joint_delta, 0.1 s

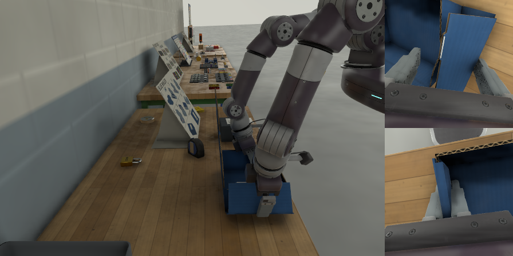R joints -12 75 8 72 7 45 8, 427 -93 20, -36 1 -93, 3 100 0, 13. L joints 14 55 28 76 48 39 -57, 474 185 81, 1 -48 -88, 1 88 -48, 94. Torso joints 815. Base. Camera 629 847 505, 1 -94 -34, -100 0 -4

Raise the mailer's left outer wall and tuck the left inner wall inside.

R498533485463499552492491 L484482513510542510483499 T499
